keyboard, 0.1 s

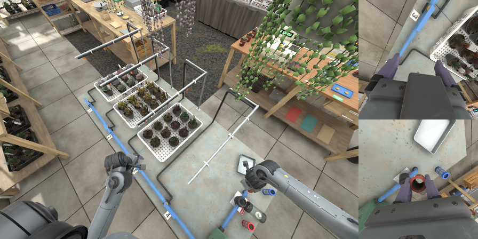R 402 826 35, 30 95 -6, 91 -26 33, 35. L -236 753 117, 11 99 5, 35 -9 93, 94. Base. Camera 1002, 0 87 49, 100 0 0

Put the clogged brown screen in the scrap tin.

R> d11 r1 w16 i4 e6 j1 x9
